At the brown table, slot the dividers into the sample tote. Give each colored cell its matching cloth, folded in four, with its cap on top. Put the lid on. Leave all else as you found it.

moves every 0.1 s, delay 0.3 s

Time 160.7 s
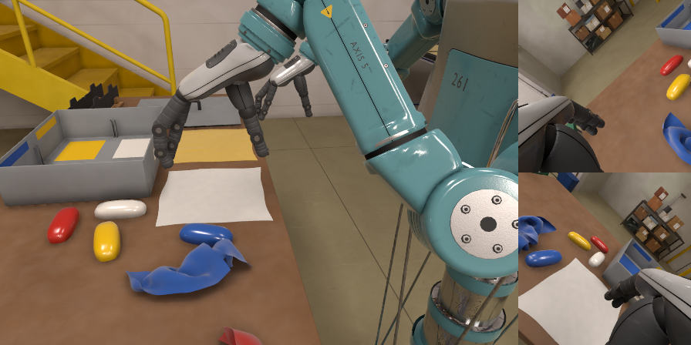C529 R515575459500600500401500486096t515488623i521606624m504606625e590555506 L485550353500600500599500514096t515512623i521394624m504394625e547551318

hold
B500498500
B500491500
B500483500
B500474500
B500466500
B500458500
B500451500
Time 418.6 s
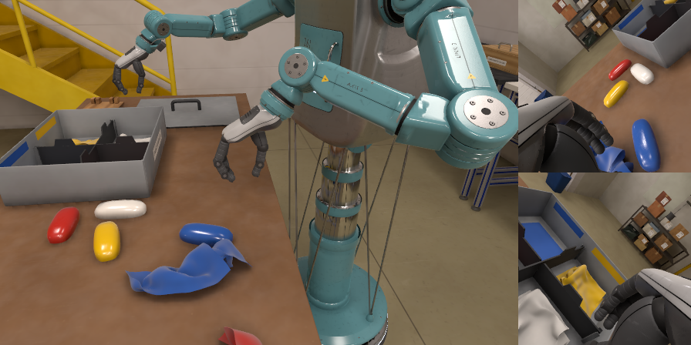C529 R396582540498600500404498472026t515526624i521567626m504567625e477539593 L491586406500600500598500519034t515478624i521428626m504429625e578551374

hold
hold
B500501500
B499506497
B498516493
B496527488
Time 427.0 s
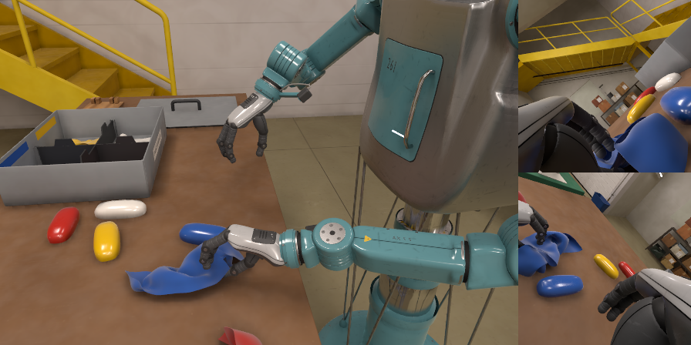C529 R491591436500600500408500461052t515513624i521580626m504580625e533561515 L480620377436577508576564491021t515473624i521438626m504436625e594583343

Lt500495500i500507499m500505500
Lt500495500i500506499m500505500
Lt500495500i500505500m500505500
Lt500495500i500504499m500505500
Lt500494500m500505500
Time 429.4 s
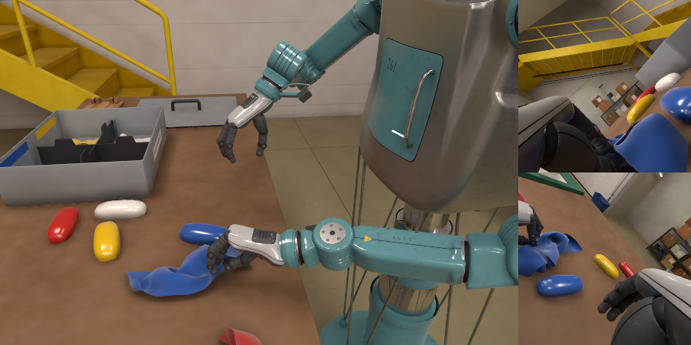C529 R491591436500600500408500461052t515513624i521580626m504580625e533561515 L480620377436577508576564491000t514461625i520450625m504451625e594583343

L501486496500501496500
L501484495499502495500
L501482493499502495500
L502480490499502494500e485480466
L503481488499502494500e486478466
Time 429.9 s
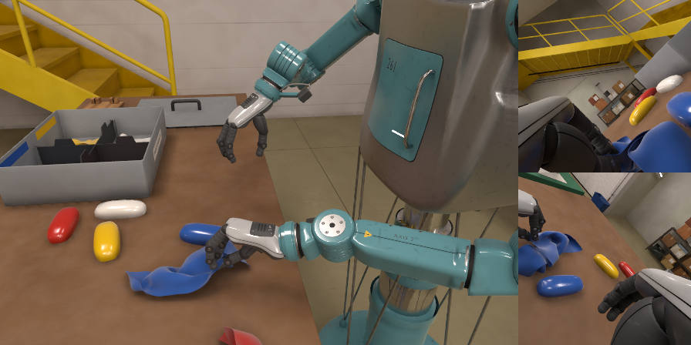C529 R491591436500600500408500461052t515513624i521580626m504580625e533561515 L480615376439579508578561489000t514461625i520450625m504451625e591580333

L503482485499502493500e488477468
L503484483499502493500e490476471
L503484482499503493500e492475473
L504485481499502493500e493474475
L504485482499502493500
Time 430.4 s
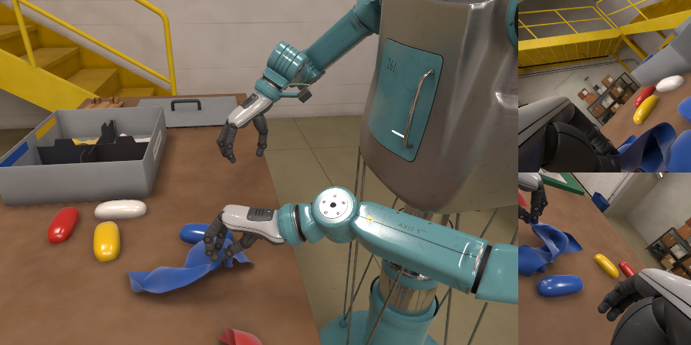C529 R492591436500600500408500461052t515513624i521580626m504580625e533561515 L482606370448585509584552485000t514461625i520450625m504451625e584570317

L503484482499502493500
L503485482499502493500
L503486483499502494500
L502488485499502495500
L502490488499502496500
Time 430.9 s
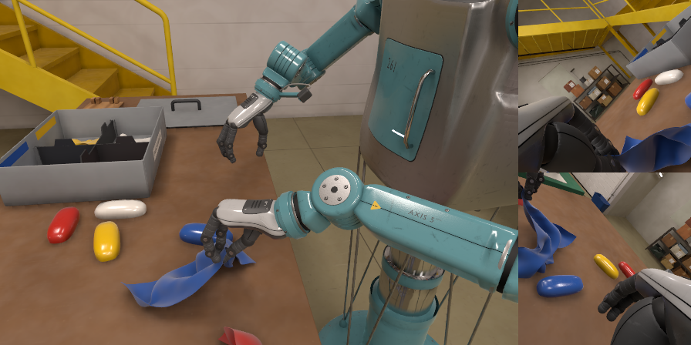C529 R492591436500600500408500461052t515513624i521580626m504580625e533561515 L484598361460591508589541481000t514461625i520450625m504451625e580556304

L502492490499501496500
L501494493500501497500
L501496495500501498500
L501498497
hold
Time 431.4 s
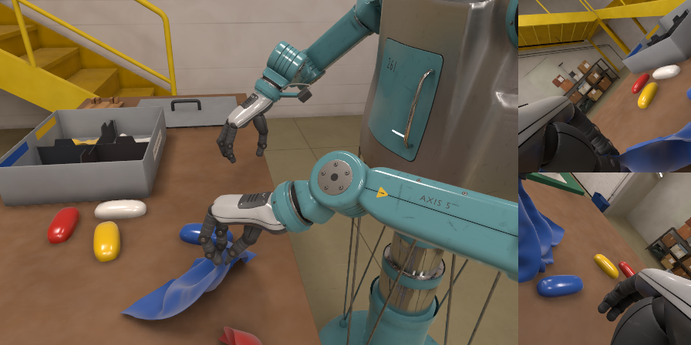C529 R492591436500600500408500461052t515513624i521580626m504580625e533561515 L486592353468594508592533477000t513461625i520450625m504451625e579546297

hold
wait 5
R500500499t500502500i500499500
R500501497t500504500i500498500m500499500
R500502495500499500500t501508500i500496500m500498500
R501504492t500502500i500499500m500499500 L500501500
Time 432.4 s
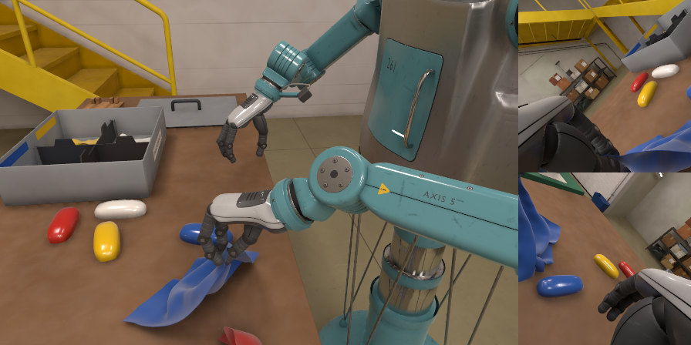C529 R491591436500600500408500461052t515513624i521580626m504580625e533561515 L486591352470595508592531477000t513461625i520450625m504451625e579544296

R501505489500499500500t500498500m500499500 L500501501
R501506485 L500502501
R501506482500499500500 L500502501
R501508479500498500500 L500502501
R501509477 L500502502
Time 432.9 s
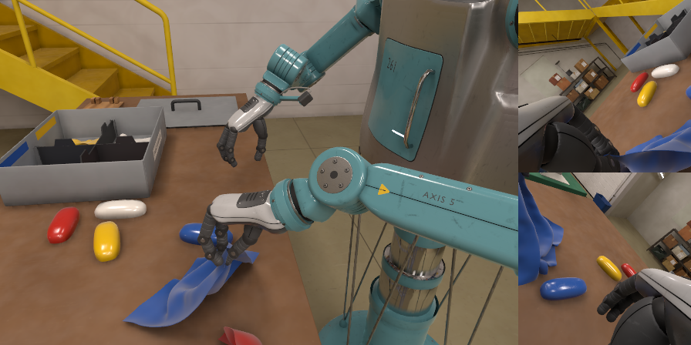C529 R492592433500600500408500460046t515518624i521578626m504579625e532562512 L486591352470595508592531477000t513461625i520450625m504451625e579544296

R502511473500498499500 L500502502
R502512471 L500502502
R502512470500498500500e496504475 L500503502
R502512470 L501503502
R501511470500498500500 L501503502
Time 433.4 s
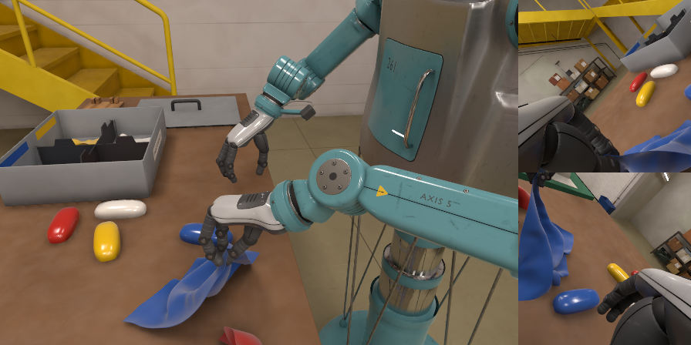C529 R492597421501600500409501458048t515515624i521578626m504579625e530566501 L486592353470595508592531477000t513461625i520450625m504451625e579545297

R501512469500498500500 L501503502500499500500
R502512469499498500500 L500503502
R502513471499498500500 L500502502
R501517476 L500502502
R500521481500499500500 L500502502
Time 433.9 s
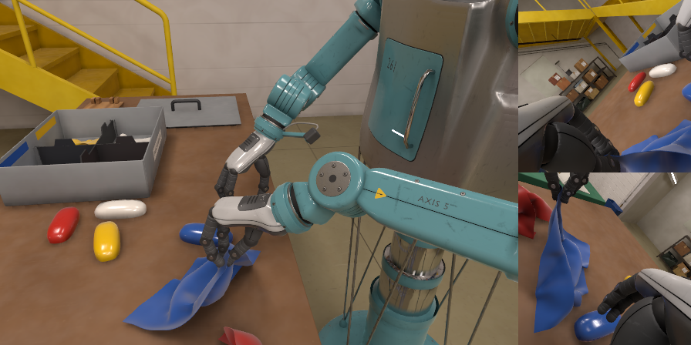C529 R493603405501600501411501455048t515515624i521578626m504579625e529568487 L486594354470595508592531477000t513461625i520450625m504451625e579547298

R499524486 L500502502
R498524491 L501502502
R499522495e503502496 L501502502
R499520497 L500502502
R499517498
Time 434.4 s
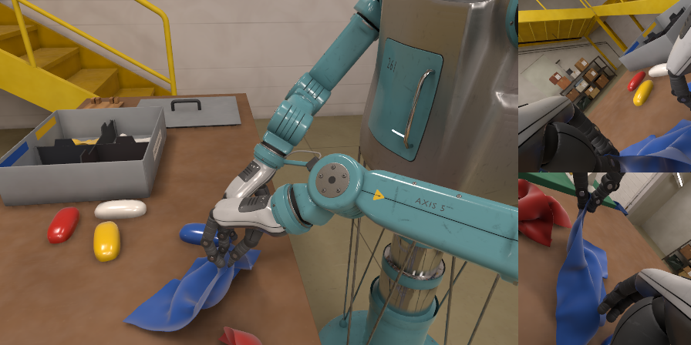C529 R493613394502600501412502453048t515515624i521578626m504579625e531569476 L486595355470595508592531477000t513461625i520450625m504451625e578548299

R500514499
R500510500 L501501501
R500508500
hold
hold
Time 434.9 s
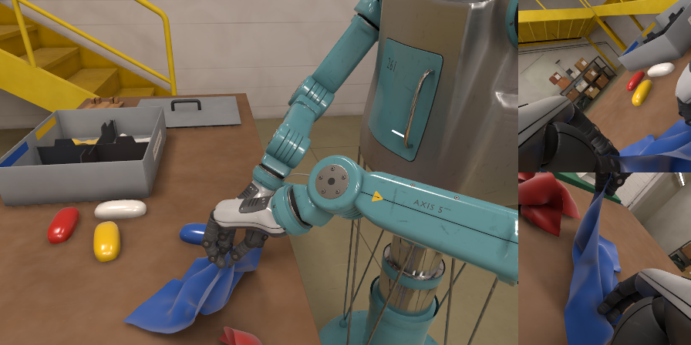C529 R492623392501600501412502453048t515515624i521578626m504579625e533571474 L486596356470595508592531477000t513461625i520450625m504451625e578549299

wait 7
R500502500
hold
Ri500499499
R500503501
hold
hold
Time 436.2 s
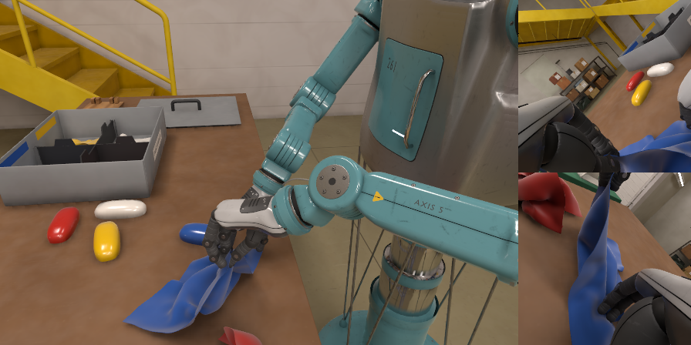C529 R492624392501600500412501453048t515515624i521578625m504579625e533571474 L486596356470595508592531477000t513461625i520450625m504451625e579549299

Ri500500501
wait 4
Rt500503500i500497500m500497500
Rt500505500i500495500m500495500
Rm500495500
Rt500504500i500495500m500495500
Rt500504500i500495500m500495500
Ri500495500m500495500
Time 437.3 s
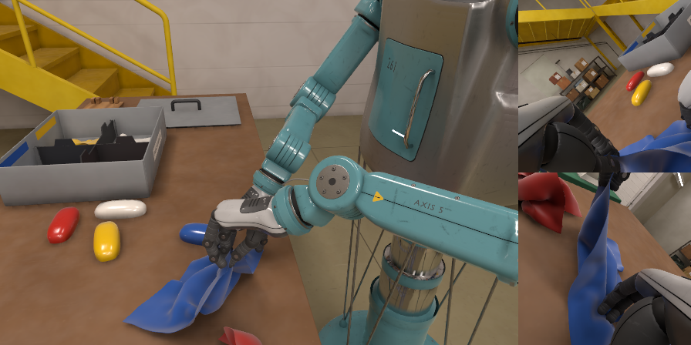C529 R492625392501600500412501453044t515518624i521577625m504576625e533571474 L486596356470595508592531477000t513461625i520450625m504451625e579549299

Rt500504500i500495500m500495500
Rt500504500i500495500m500495500
Rt500504500i500495500m500495500
Rt500504500i500496500m500495500
R501503500t500504500i500496500m500495500
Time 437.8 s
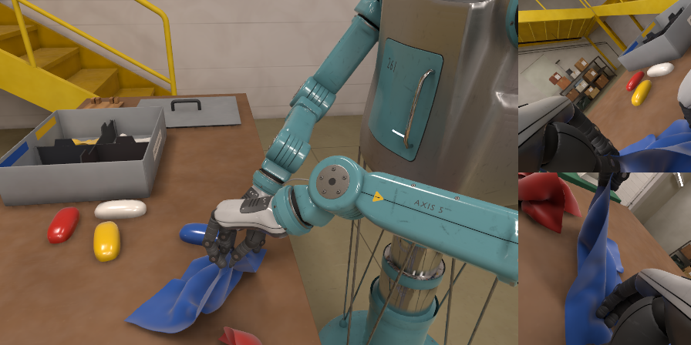C529 R492625392501600500412501453032t515523624i521571625m504569625e533571474 L486596356470595508592531477000t513461625i520450625m504451625e579549299

Rt500504500i500496500m500494500
R501503501t500504500i500496500m500494500
Rt500504500i500496500m500494499
Rt500504500i500496500m500494499
Rt500504500i500496500m500494500
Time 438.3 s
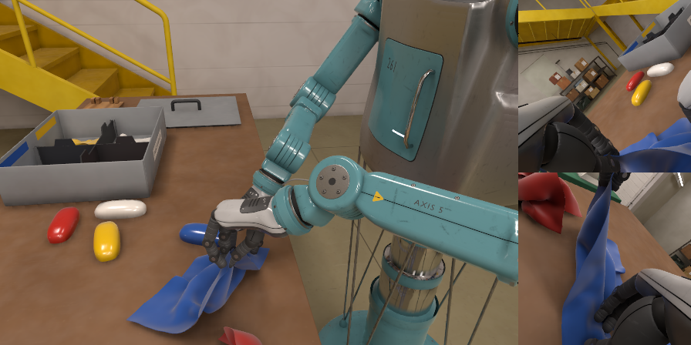C529 R492625392501600500412501453019t515529624i521564625m504561626e533571474 L486596356470595508592531477000t513461625i520450625m504451625e579549299

Rt500504500i500496500
Rt499505500i500496500m500495500
R500504501t499505500i500496501m500494500
Rt500505500i500496501
R501503501t500505500i500495500
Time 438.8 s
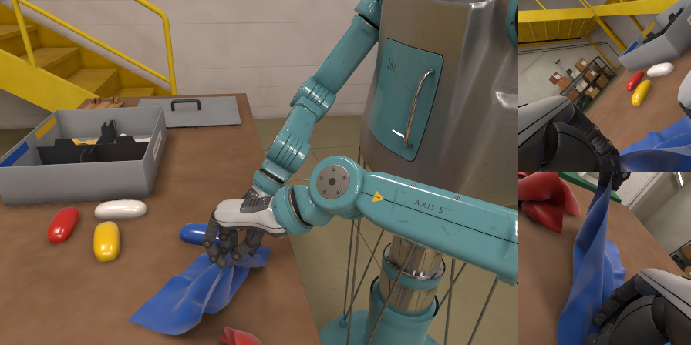C529 R492625392501600500412501453006t516535624i521558625m504553626e533571474 L486596356470595508592531477000t513461625i520450625m504451625e579549299

Rt500506500i500493499
Rt500506499i500493498
Rt500506499
Rt501506498m500497499
Rt501513495i499493497m500495497
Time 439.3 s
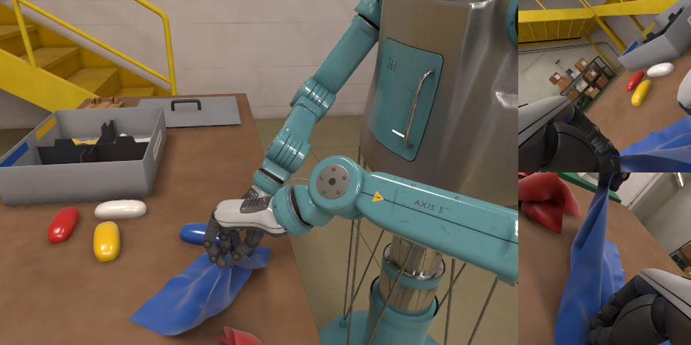C529 R492625392501600500412501453000t515541625i521552626m504548626e533571474 L486596356470595508592531477000t513461625i520450625m504451625e579549299

Rt502519492i499488495m501493496
Rt502519492
Ri498488495
hold
hold
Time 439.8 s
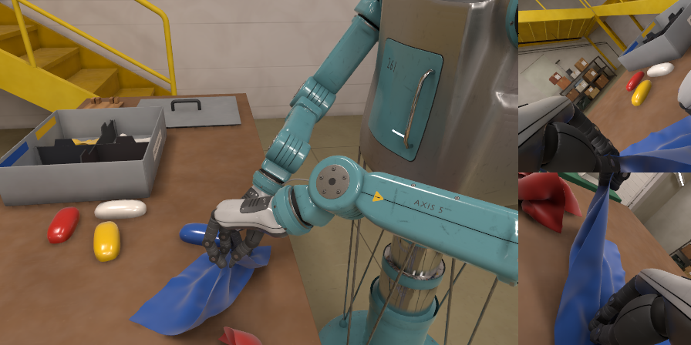C529 R492625392501600500412501453000t514544624i523549625m504547625e533571474 L486596356470595508592531477000t513461625i520450625m504451625e579549299

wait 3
R500501501
hold
R499499501
R499498501
R499496501
R500494501
R500492501
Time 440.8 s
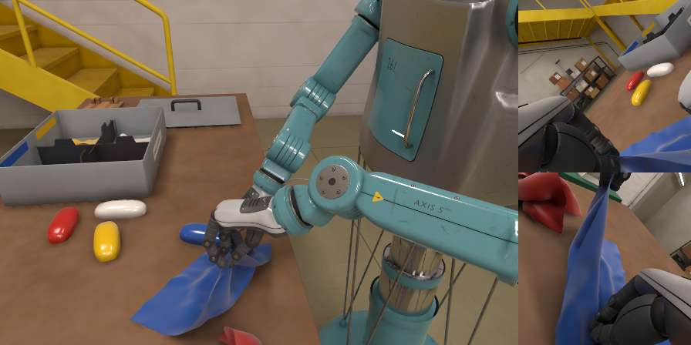C529 R492624392501600500412501453000t514544624i522550625m505547625e533571474 L486596356470595508592531477000t513461625i520450625m504451625e579549299

R500491501
R500489502
R500486502
R499484502
R499483502
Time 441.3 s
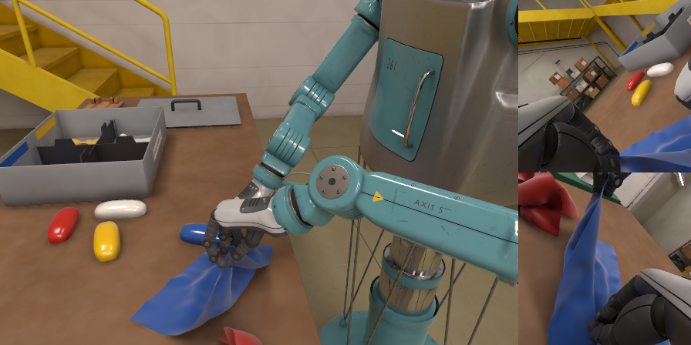C529 R492621392501600500412501453000t514544624i522550625m505547625e533571475 L486596356470595508592531477000t513461625i520450625m504451625e579549299

R499483503t501501500i499499500m499503500
R499482503
R500483502
R500485502t501503499m500500499
R500488502i500497498
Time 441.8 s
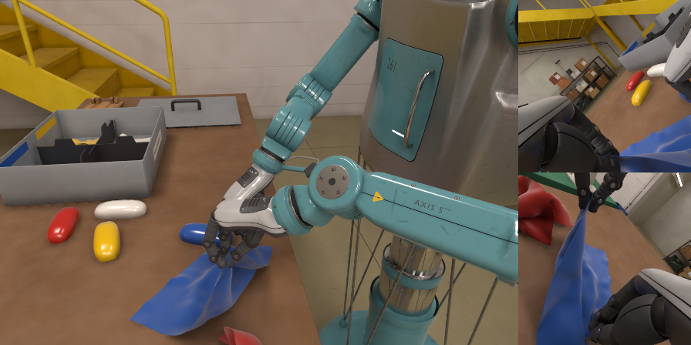C529 R492613394501600500412501453000t514544624i522551626m504548626e531570476 L486596356470595508592531477000t513461625i520450625m504451625e579549299

R500490501t501505498
Rt502507497i499495498m500499499
Rt502505499i499498499m501500500
R500500500t502506498i499498499m500499500
Rt502510497i499496498m500498499
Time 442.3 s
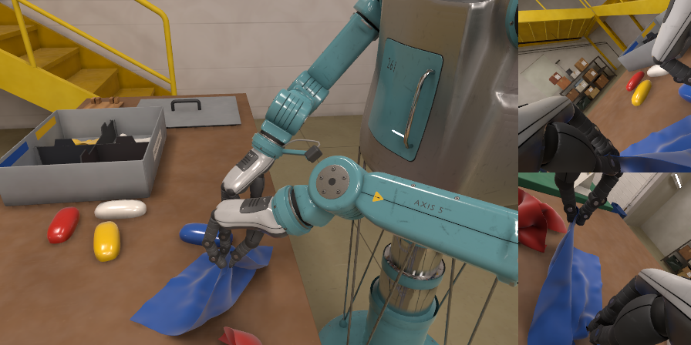C529 R492606395501600500412501453000t514542625i521549625m504549625e529568477 L486596356470595508592531477000t513461625i520450625m504451625e579549299

Rt502509497i500496498m500498499
hold
hold
Rt502505499i500499500m501500500
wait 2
Rt502507497i499496498m500499499
Rt502507497
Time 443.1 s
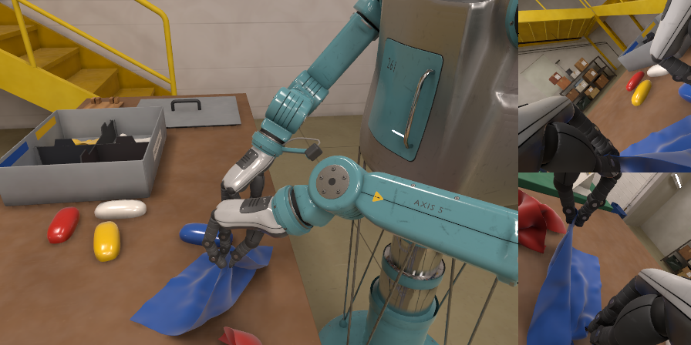C529 R492605395501600500412501453000t513542625i522549625m504549625e529568477 L486596356470595508592531477000t513461625i520450625m504451625e579549299

Rt502510496i499493497m500497498
Rt503517493i498489495m500495497
Rt503518493i498488495
Rm500495498
hold
Rt503514495i500489496
Rt503512496i500490496m500496498
Rt503510496i500491496m500497498
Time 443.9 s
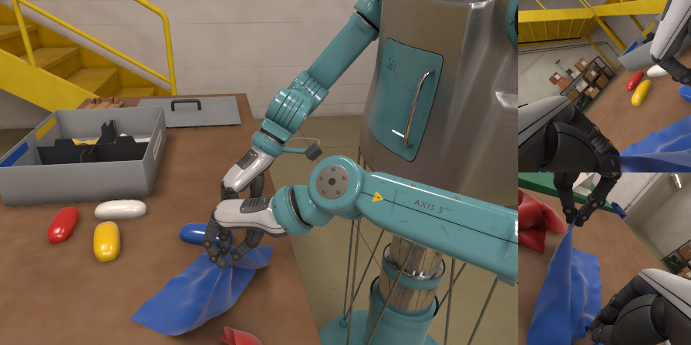C529 R492605395501600500412501453000t513545624i520551626m504550625e529568477 L486596356470595508592531477000t513461625i520450625m504451625e579549299

Rt503508497i500493497m500497499
R500501500500499500500t503505498i500496498m500500499
R501502500t502493500i500507500m500510500
R503504500500498501500t502480501i500520501m500518501 L500501500
R505506501500498501500t502479501m499522502
R507508501500497501500t500481500i500517500m501515500e501501506 L501501501
R508510501499496501500m501508499 L501501502
R509512501499496501500 L501502502
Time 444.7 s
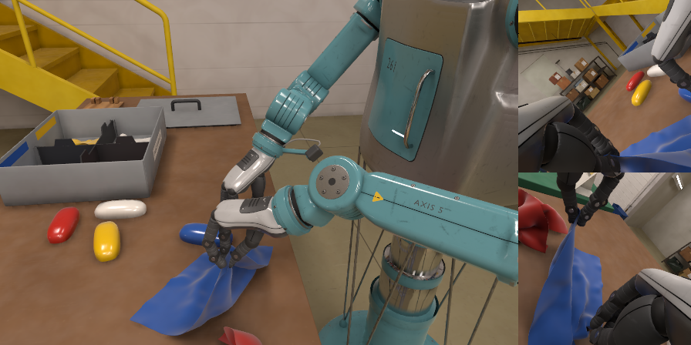C529 R493606395501600500413501451006t515538624i522558626m504559625e529568478 L486596356470595508592531477000t513461625i520450625m504451625e579549299

R510514500499496501500 L501502502
R509516500500496501500 L501502502
R507517501500496500500
R505517501500497500500 L500502502
R503515500 L501502502
